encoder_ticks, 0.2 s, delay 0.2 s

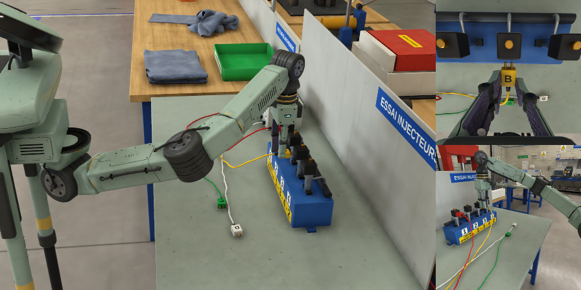R joints 32 109 -73 69 -77 112 -138, 796 47 177, 0 0 -100, 2 -100 0, 23. Torso joints 534. Base. Camera 465 -1215 889, 11 87 -48, 99 -12 1
2417,3290,1218,2838,1173,3321,473,23,534,0,0,2048

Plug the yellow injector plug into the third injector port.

2410,3291,1216,2825,1170,3321,461,14,534,0,0,2048
